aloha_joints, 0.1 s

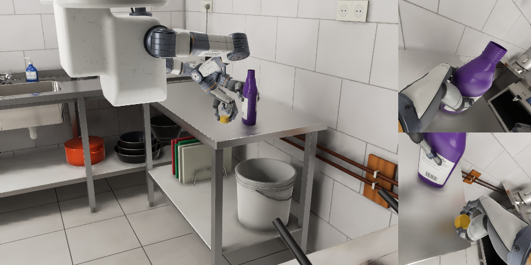R joints 86 1 -119 102 -126 90 -40, 388 18 652, 0 0 -100, 88 -48 0, 32, tips 15 22 124, 24 69 125, 6 70 125, -10 43 55, -22 42 50. L joints 47 35 -53 55 125 -44 -12, 562 104 697, -13 -85 -51, -99 15 1, 53, tips 15 -14 125, 20 -82 125, 4 -83 125, -13 -84 121, -29 -80 110. Torso joints 693. Camera -364 -1350 1130, 40 86 -33, 91 -42 -1
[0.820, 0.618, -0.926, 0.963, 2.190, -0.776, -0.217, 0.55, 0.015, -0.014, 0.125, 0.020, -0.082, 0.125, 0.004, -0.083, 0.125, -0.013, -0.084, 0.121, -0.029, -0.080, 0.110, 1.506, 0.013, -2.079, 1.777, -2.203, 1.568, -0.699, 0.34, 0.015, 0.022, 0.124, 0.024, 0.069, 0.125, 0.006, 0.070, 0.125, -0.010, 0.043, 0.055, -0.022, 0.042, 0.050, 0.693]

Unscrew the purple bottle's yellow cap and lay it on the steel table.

[0.819, 0.620, -0.926, 0.966, 2.189, -0.773, -0.215, 0.40, 0.018, -0.058, 0.110, 0.020, -0.056, 0.121, 0.003, -0.071, 0.123, -0.013, -0.079, 0.121, -0.029, -0.078, 0.110, 1.435, -0.024, -2.104, 1.682, -2.213, 1.567, -0.648, 0.17, 0.018, 0.039, 0.120, 0.023, 0.061, 0.123, 0.007, 0.062, 0.122, -0.011, 0.044, 0.055, -0.022, 0.042, 0.050, 0.693]
